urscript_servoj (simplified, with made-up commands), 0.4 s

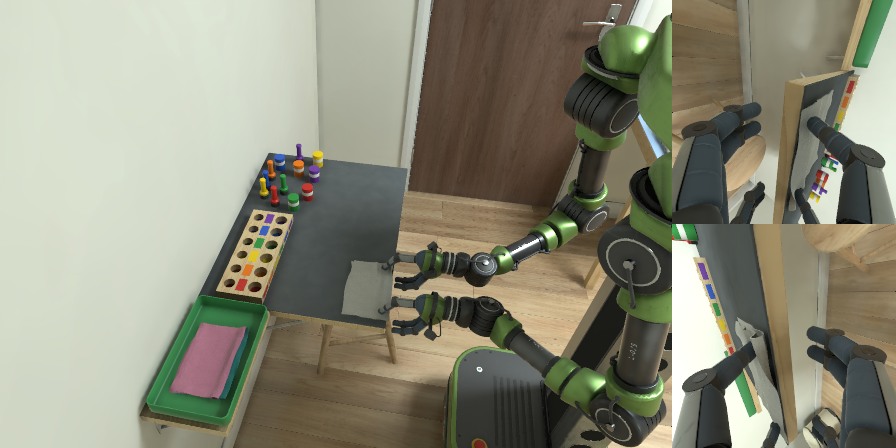R joints -39 -23 107 -106 -40 -74, 482 -76 -14, 82 1 -57, -57 0 -82, 51, tips 0 -35 145, 12 33 147, -12 33 147. L joints -42 -23 107 -104 -44 -76, 470 73 -14, 82 1 -57, 57 0 82, 50, tips 0 34 146, 12 -33 147, -12 -33 147. Torso joints 506. Base. Camera 454 846 1045, 15 -71 -69, -98 -20 0
right: servoj([-0.6743, -0.3955, 1.8645, -1.8432, -0.6906, -1.2912])
right: rq_move(153)
right: set_thumb([0.000, -0.035, 0.145])
right: set_index([0.012, 0.033, 0.147])
right: set_middle([-0.012, 0.033, 0.147])
left: servoj([-0.7369, -0.4049, 1.8720, -1.8134, -0.7711, -1.3267])
left: rq_move(153)
left: set_thumb([0.000, 0.034, 0.146])
left: set_index([0.012, -0.033, 0.147])
left: set_middle([-0.012, -0.033, 0.147])
set_torso([0.506])
set_base([0.000, 0.000, 0.0000])

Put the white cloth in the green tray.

right: servoj([-0.7001, -0.4152, 1.8770, -1.8395, -0.7164, -1.2921])
right: set_thumb([0.000, -0.034, 0.145])
right: set_middle([-0.012, 0.033, 0.146])
left: servoj([-0.7486, -0.4139, 1.8770, -1.8118, -0.7832, -1.3260])
